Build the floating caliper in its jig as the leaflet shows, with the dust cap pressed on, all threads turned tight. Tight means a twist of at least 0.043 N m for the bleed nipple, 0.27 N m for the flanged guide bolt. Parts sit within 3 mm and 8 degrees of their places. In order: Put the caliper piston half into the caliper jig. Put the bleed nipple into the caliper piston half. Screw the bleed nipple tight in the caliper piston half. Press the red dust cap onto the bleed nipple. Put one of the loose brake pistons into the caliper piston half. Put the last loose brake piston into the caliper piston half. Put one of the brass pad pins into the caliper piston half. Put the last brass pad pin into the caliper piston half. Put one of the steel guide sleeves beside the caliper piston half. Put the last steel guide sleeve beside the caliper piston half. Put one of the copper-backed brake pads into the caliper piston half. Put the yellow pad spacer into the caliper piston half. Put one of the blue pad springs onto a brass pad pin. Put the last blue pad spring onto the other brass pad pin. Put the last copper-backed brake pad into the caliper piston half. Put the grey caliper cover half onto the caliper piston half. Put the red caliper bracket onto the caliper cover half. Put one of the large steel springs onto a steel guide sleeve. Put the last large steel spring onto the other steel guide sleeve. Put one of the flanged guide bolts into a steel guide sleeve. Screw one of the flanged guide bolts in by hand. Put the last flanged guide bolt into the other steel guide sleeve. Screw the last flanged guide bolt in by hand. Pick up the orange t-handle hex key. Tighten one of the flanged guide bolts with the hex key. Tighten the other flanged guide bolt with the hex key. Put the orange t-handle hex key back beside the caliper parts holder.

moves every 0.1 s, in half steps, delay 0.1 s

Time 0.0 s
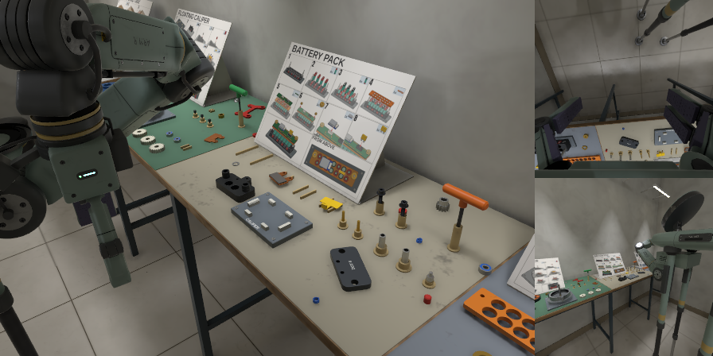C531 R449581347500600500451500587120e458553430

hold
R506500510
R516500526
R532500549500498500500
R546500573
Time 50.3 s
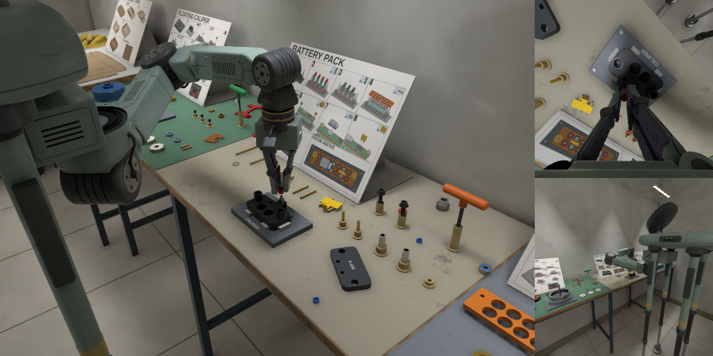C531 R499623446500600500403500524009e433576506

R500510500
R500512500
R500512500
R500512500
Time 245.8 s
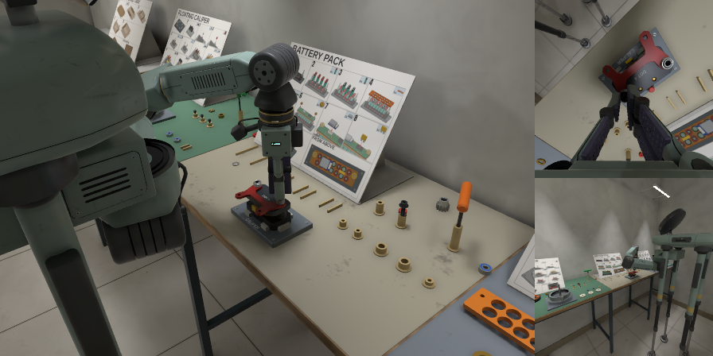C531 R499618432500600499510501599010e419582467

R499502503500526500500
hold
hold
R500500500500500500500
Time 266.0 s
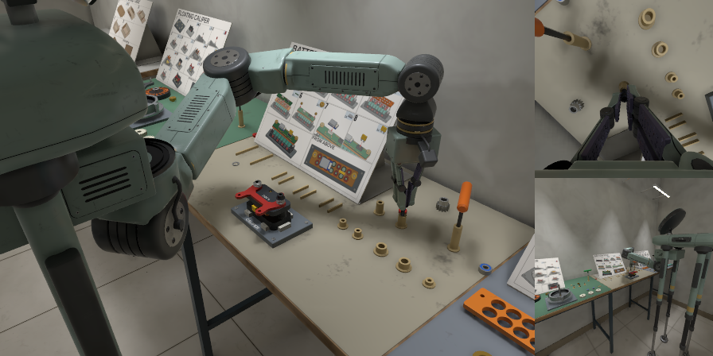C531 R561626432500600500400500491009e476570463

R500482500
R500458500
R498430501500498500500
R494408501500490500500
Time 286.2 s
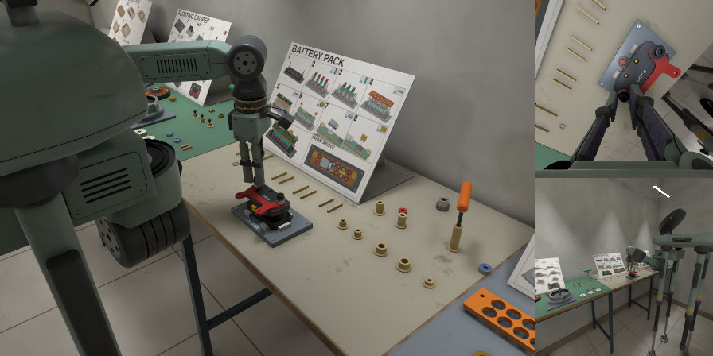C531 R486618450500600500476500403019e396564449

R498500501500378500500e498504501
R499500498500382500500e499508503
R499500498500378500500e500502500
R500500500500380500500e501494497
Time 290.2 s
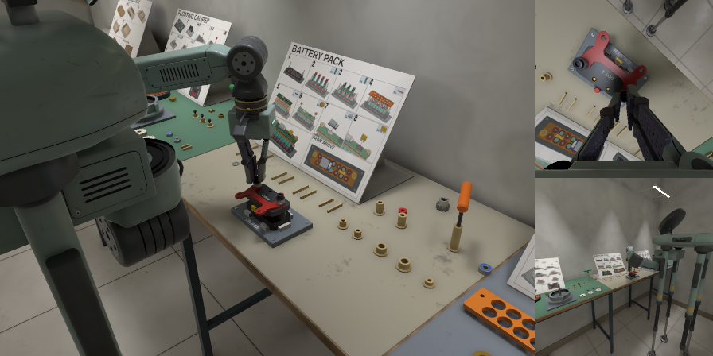C531 R486618449500600500407500537009e398574455

R500500500500620500500e500500500
R500500500500620500500e506522510
R500500500500616500500
R500500500500584500500
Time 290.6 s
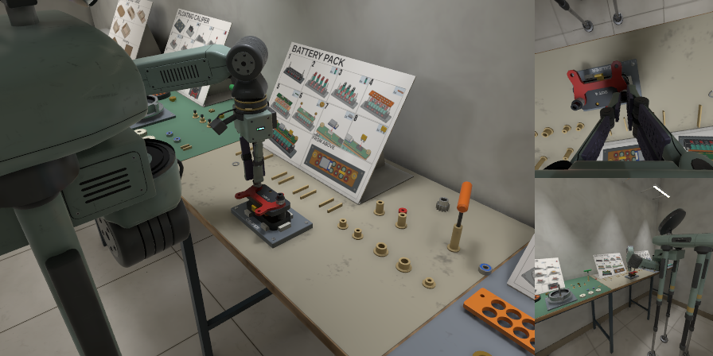C531 R486618449500600500470500595009e398575455

R500500500500534500500
hold
hold
R500500500500500500510
hold
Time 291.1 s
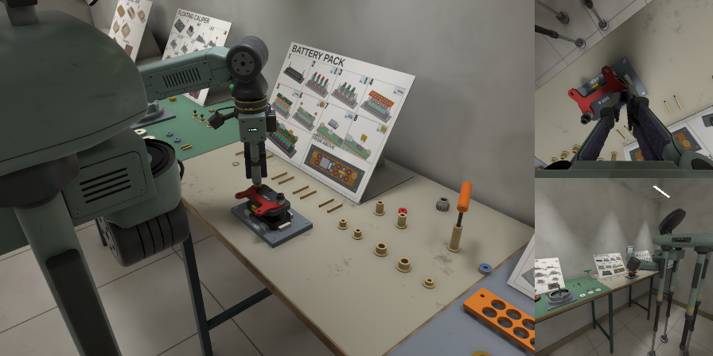C531 R486618449500600500495500600009e400581458

hold
hold
R500500500500482500500e494486494
R500500500500438500500
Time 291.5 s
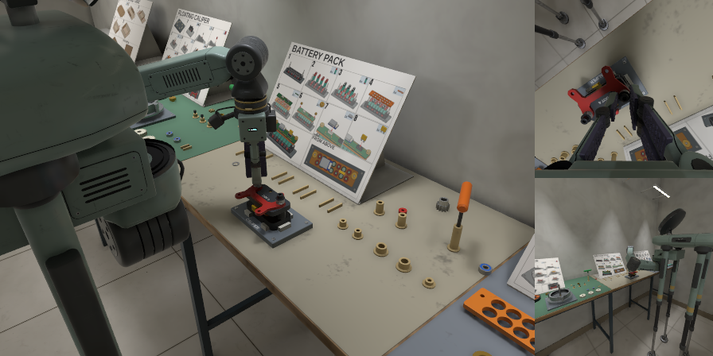C531 R486618449500600500495500600019e400581458

R500500500500400500500e484444474
R500500500500384500500
R500500500500382500500
R501500502500380500500
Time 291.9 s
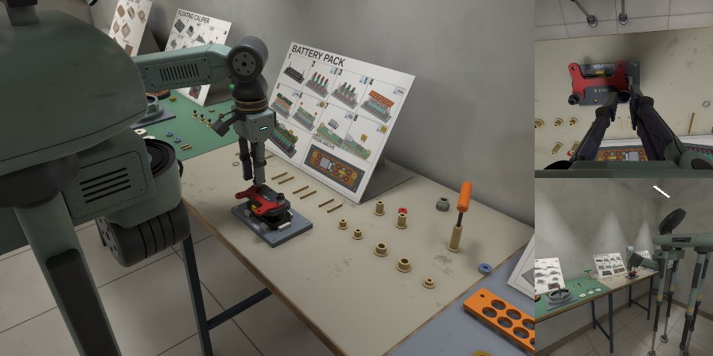C531 R486618449500600500438500579019e397571453

R501500502500382500500e496466481
R501498502502382499500e497492495
R500500500502382499500e497502499
R500500500500382500500e497500499
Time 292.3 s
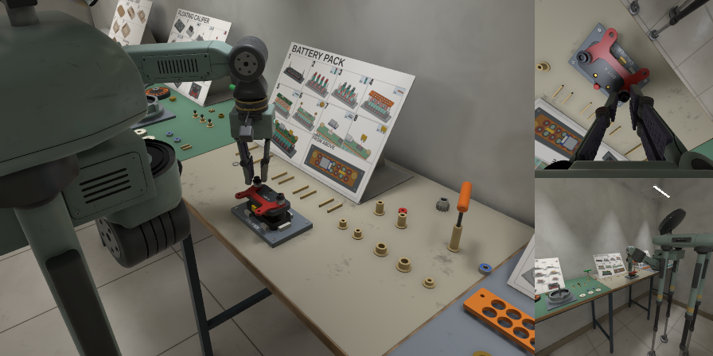C531 R487618450500600500400500503019e397564450

R498500501500384500500e499506503
R498500501500382500500e499506503
R500500500500382500500e499496498
R500500500500382500500e500500500
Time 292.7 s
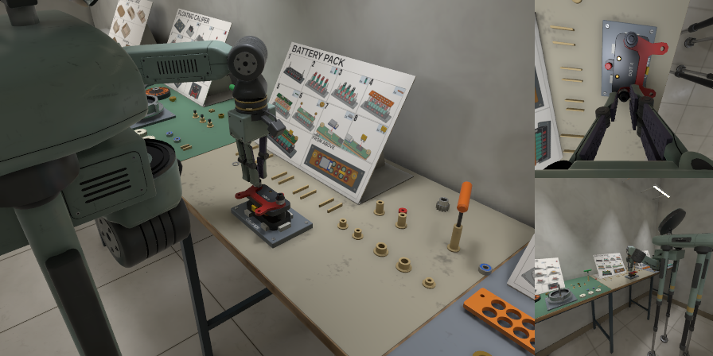C531 R486618450500600500433500426019e396564450

R500500500502384499500e498504501
R500500500502384499500e496500498
R498500501500382500500e497500499
R498500501500380500500e499506503
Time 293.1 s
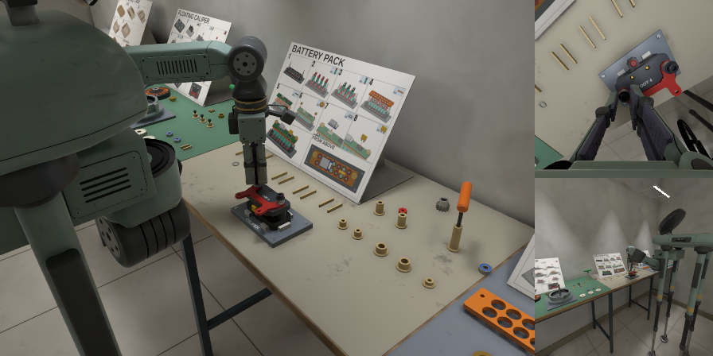C531 R486618450500600500513500401019e396564450

R500500500500384500500e498494497
R501500497500382500500e500492496
R499500498500380500500e499498498
R499500498500380500500e499498498
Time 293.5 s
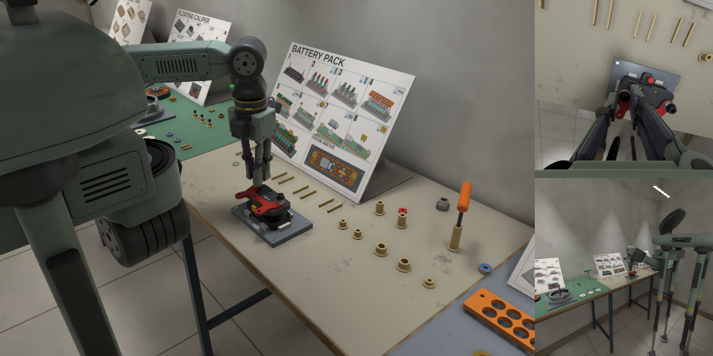C531 R486618450500600500584500446019e396563449

R500500500500384500500e499498498
R500500500500382500500e499504503
R500500500500384500500e498502501
R501500497500384500500e501496497
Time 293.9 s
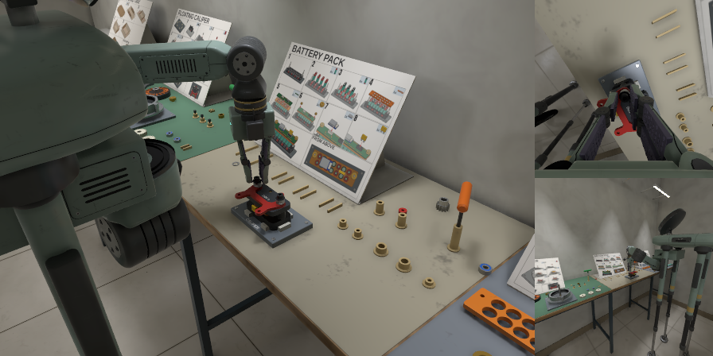C531 R486618449500600500595500531019e396564449

R501500497500400500481
R500500500500446500500
hold
R500500500500498500500
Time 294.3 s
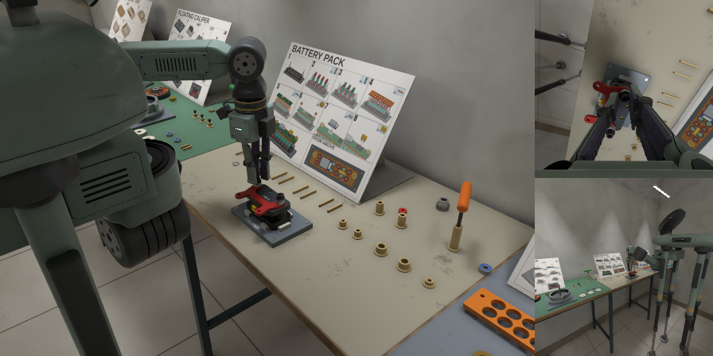C531 R486618449500600500556500583014e396560447

R500500500
hold
R500500500500518500500e502516511
R500500500500562500500
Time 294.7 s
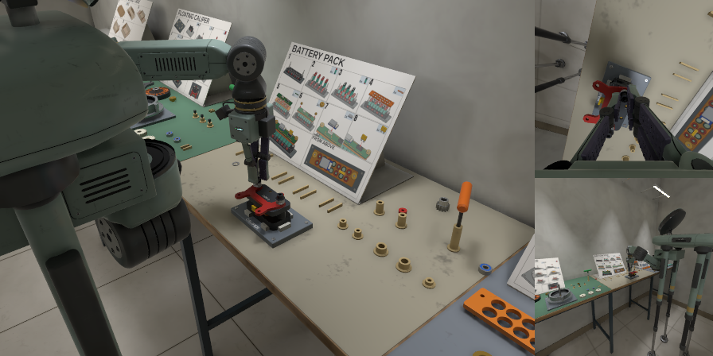C531 R486618449500600500555500584010e396560447

R500500500500602500500
R500500500500616500500
R500500500500616500500e506544522
R501500502498618501500e508530516
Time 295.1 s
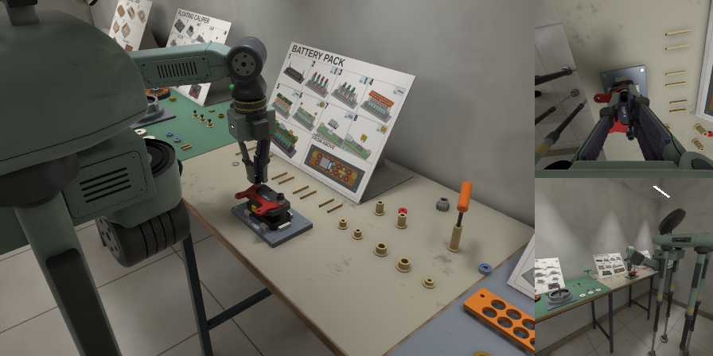C531 R486618449500600500593500536010e397570453

R501500502498616501500e503508505
R500500500500620500500e499498498
R500500500500618500500e497500499
R500500500500618500500e499496498
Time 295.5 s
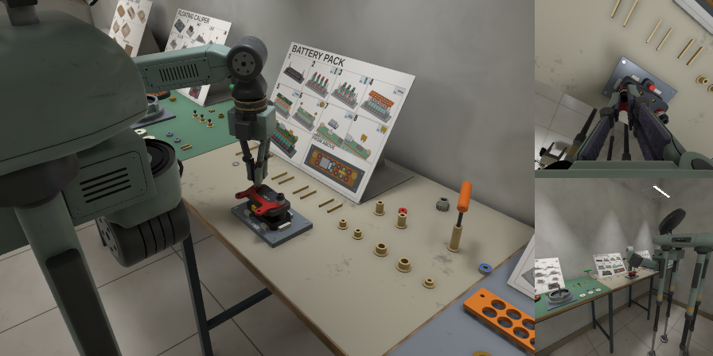C531 R486618450500600500587500451010e397573454

R500500500500616500500e503502501
R500500500500616500500e504506502
R502500499498618501500e502494499
R502500499498618501500e502502503
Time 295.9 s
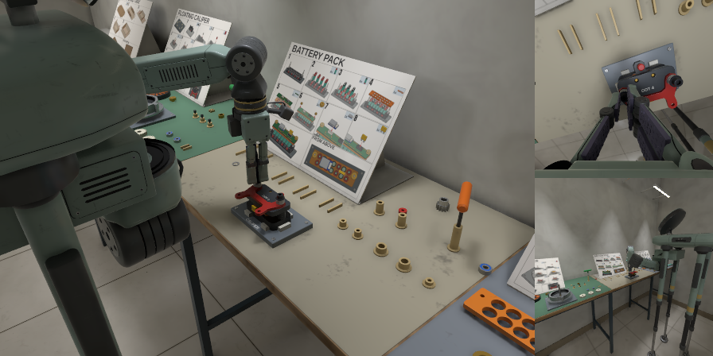C531 R486618450500600500519500402010e397574454

R502500499500616500500e502504503
R502500499500618500500e499494498
R500500500500618500500e501504502
R500500500500618500500e501504502
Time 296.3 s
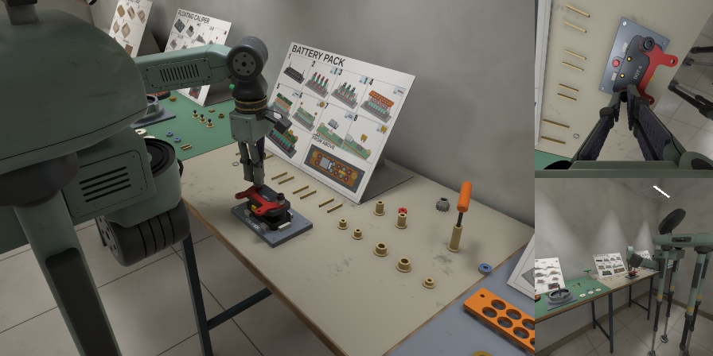C531 R486618450500600500437500422010e398573454

R500500500500618500500e498494497
R500500500500618500500e499496498
R499500498500618500500e499498498
R499500498500616500500e500500500
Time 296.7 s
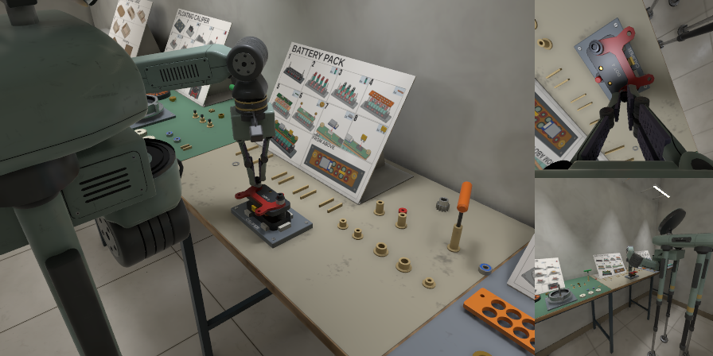C531 R486618449500600500400500498010e398574455

R499500498500618500500e501504502
R500500500500620500500e499498498
R500500500500620500500e503512505
R500500500500618500500
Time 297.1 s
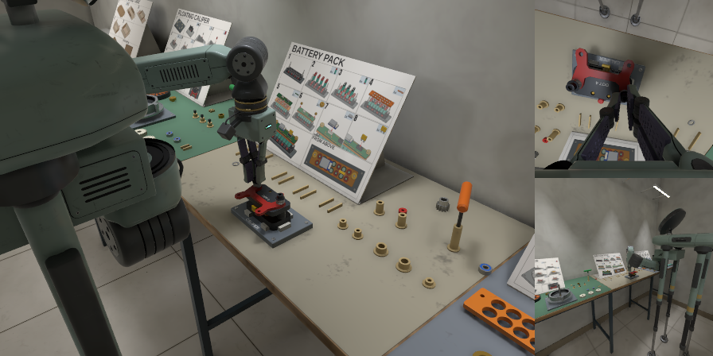C531 R486618449500600500433500574010e398574454

R500500500500598500500
R500500500500556500500
hold
R500500500500502500500
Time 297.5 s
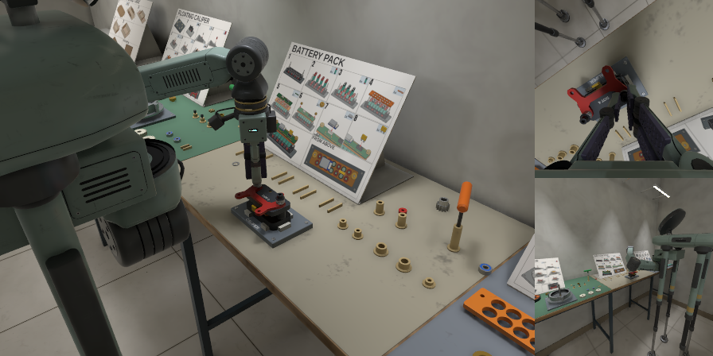C531 R486618449500600500494500600010e400582458

hold
hold
R500500500500500500510
hold
hold
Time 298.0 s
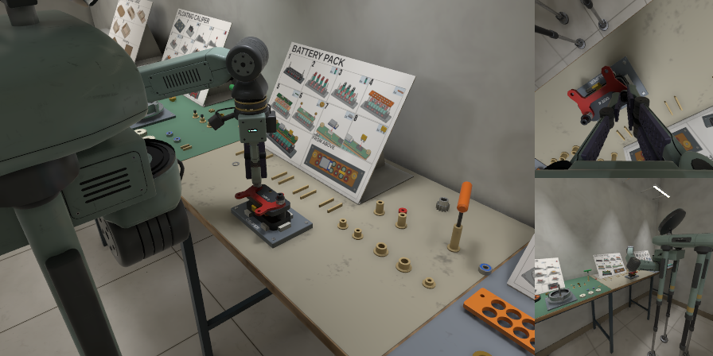C531 R486618449500600500495500600010e400582458

hold
hold
hold
R500482500
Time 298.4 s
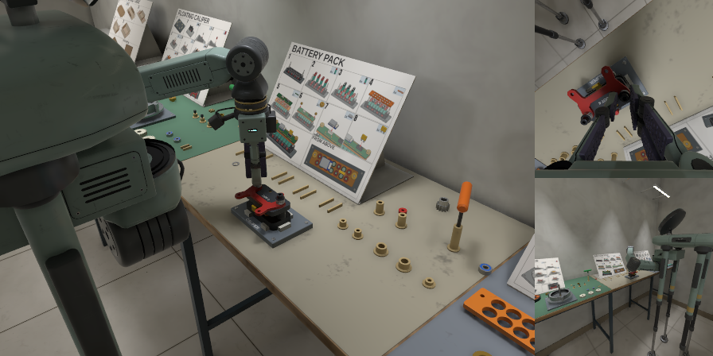C531 R486618449500600500495500600020e400582458

R502460499500498500500
R510432497500492500500e514450496
R521414492500484500540e523432495
R546414484500464500540e546412495
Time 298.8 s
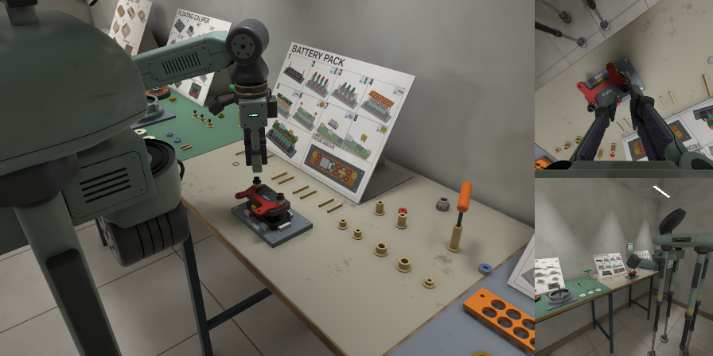C531 R488608449500600500491500600020e401576458

R572432473500444500540e567410499
R593460465500426500540e590428509
R604484460500418500540e602452518
R611498459499412498540e614468518
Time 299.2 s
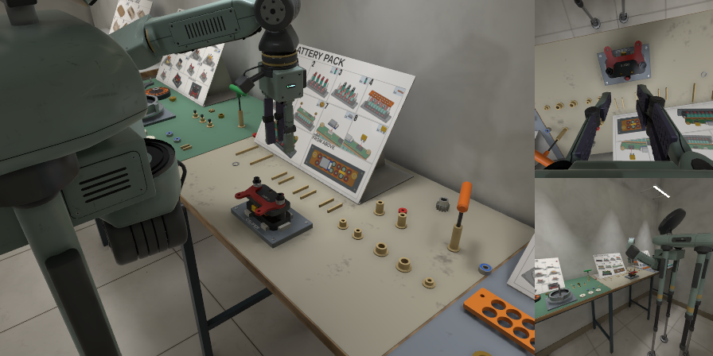C531 R504595442499600500449500586045e415559458

R611500459501412497540e618490522
R609500460501412497540e623500517
R611502459501410497532e628512514
R612502458500410500500e624506500
